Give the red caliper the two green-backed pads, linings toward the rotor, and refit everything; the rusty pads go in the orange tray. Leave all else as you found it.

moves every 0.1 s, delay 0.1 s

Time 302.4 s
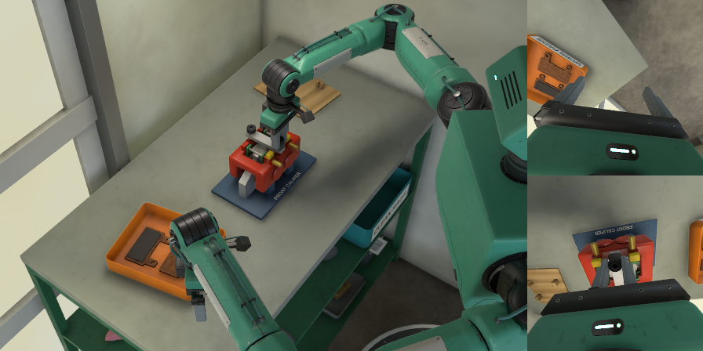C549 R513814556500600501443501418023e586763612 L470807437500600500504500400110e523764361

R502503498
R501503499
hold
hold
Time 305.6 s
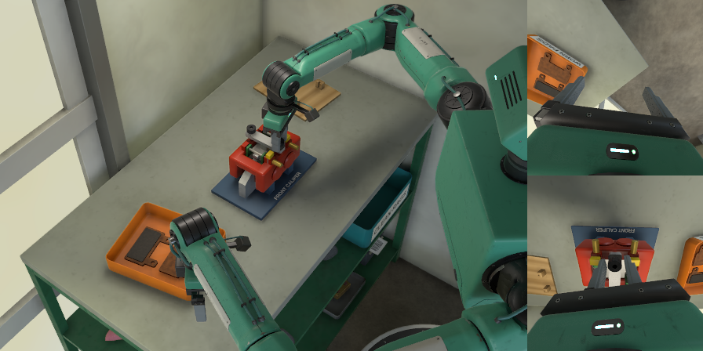C549 R513816556500600501481501402033e586763612 L470807437500600500504500400110e523764361

R501498499500445499500
R501498499501445500500
R501498499501445500500
R502498499501445500500
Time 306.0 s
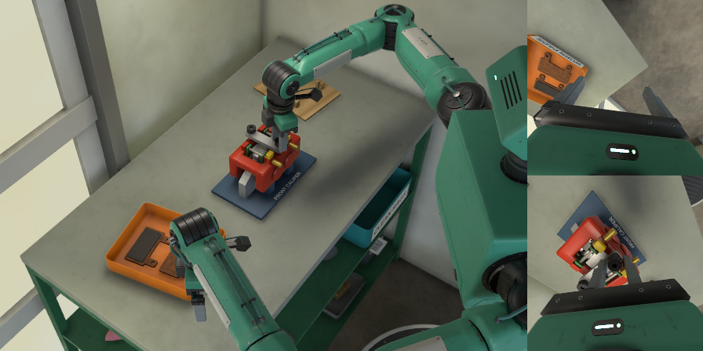C549 R513816556500600501551501414033e586763612 L470807437500600500504500400110e523764361

R501499499500445500500e497497499
R501499499501444499500
R501498499501444500500
R501499499500445500500
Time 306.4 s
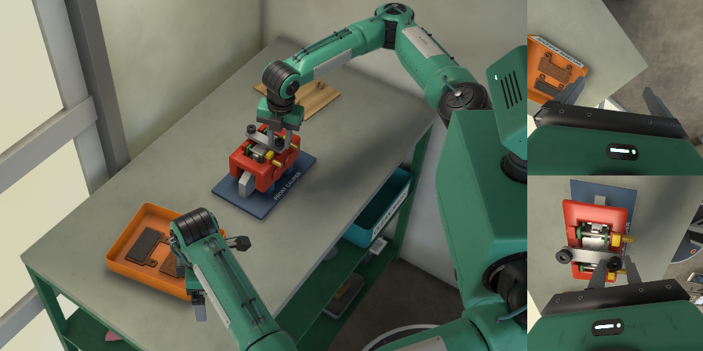C549 R513815556500600501598500481033e586763612 L470807437500600500504500400110e523764361

R501499500500445500500
R501498499501445500500
R501498499501445500500
R501498499501445500500
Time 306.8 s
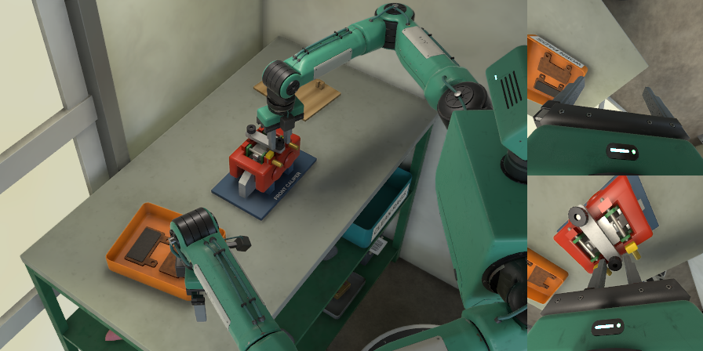C549 R513815556500600501574499567033e586763612 L470807437500600500504500400110e523764361

R501499499500444500500
R501499499500445499500
R501498499501445500500
R501498499501445500500e498497500
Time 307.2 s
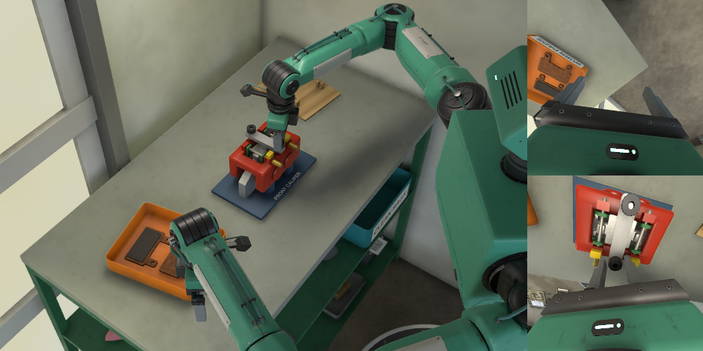C549 R513815556500600501499499600033e586763612 L470807437500600500504500400110e523764361

R502498499500449500500
R501498499500468500500
R501499499500488500500
hold
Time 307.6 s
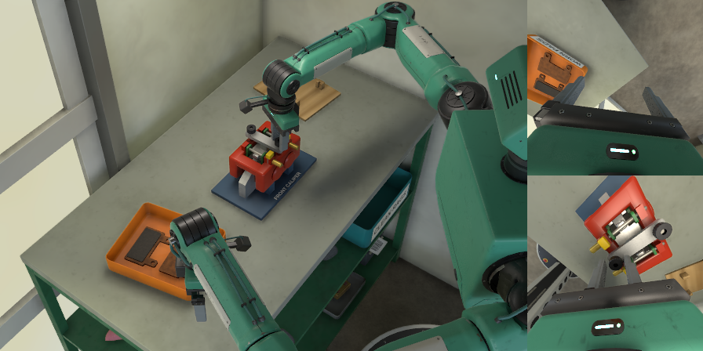C549 R513815556500600501451499587033e586762612 L470807437500600500504500400110e523764361

R501499499500500500467
hold
hold
hold
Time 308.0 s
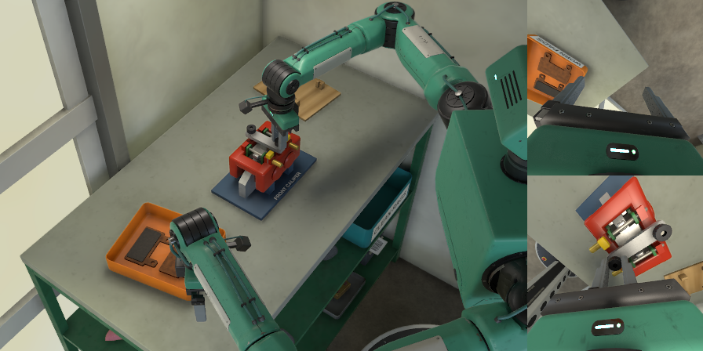C549 R513815556500600501451499587023e586762612 L470807437500600500504500400110e523764361

R502499499500504500500
R502499499500524500500
R502499499500544500500
R502499499500553500500
